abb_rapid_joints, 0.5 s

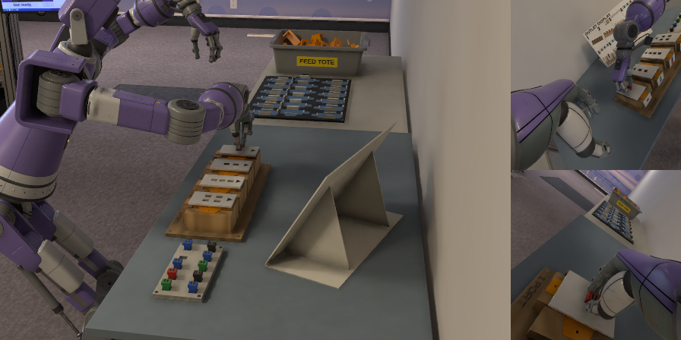R joints 106 14 -87 82 82 -50 -7, 522 131 96, 1 4 -100, 28 96 4, 12, tips 15 33 124, 23 60 126, 6 61 125, -10 42 56. L joints 87 87 -29 108 109 -83 -16, 425 358 317, 0 0 -100, -77 64 0, 48, tips 15 -15 125, 24 -78 125, 6 -79 125, -10 -40 67. Torso joints 403. Base. Camera 441 -1828 843, 6 92 -39, 100 -7 0
T_ROB_R: MoveAbsJ [106.0,13.6,-86.7,82.3,82.4,-49.8,-6.6], vmax, fine, tool0;
T_ROB_R: g_MoveTo 12.4;
T_ROB_R: Set_thumb [15.1,33.0,124.3];
T_ROB_R: Set_index [23.4,59.8,125.8];
T_ROB_R: Set_middle [6.2,61.0,124.9];
T_ROB_R: Set_ring [-10.0,42.5,56.1];
T_ROB_L: MoveAbsJ [87.0,86.7,-28.9,107.6,108.7,-83.3,-15.8], vmax, fine, tool0;
T_ROB_L: g_MoveTo 48.4;
T_ROB_L: Set_thumb [14.6,-15.1,124.7];
T_ROB_L: Set_index [23.7,-78.4,125.2];
T_ROB_L: Set_middle [6.2,-78.6,125.2];
T_ROB_L: Set_ring [-10.0,-40.1,66.6];
Set_torso [402.7];
Set_base [0.0,0.0,0.0];

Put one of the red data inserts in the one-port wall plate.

T_ROB_R: MoveAbsJ [106.0,13.6,-86.7,82.4,82.5,-49.9,-6.7], vmax, fine, tool0;
T_ROB_R: g_MoveTo 16.8;
T_ROB_R: Set_thumb [15.0,30.7,124.4];
T_ROB_R: Set_index [23.4,61.9,125.7];
T_ROB_R: Set_middle [6.3,63.7,124.8];
T_ROB_R: Set_ring [-10.0,41.7,56.1];
T_ROB_L: MoveAbsJ [86.9,86.8,-28.9,107.6,108.7,-83.2,-15.9], vmax, fine, tool0;
T_ROB_L: Set_thumb [14.5,-15.2,124.7];
T_ROB_L: Set_index [23.8,-78.6,125.2];
T_ROB_L: Set_ring [-10.0,-40.1,66.7];
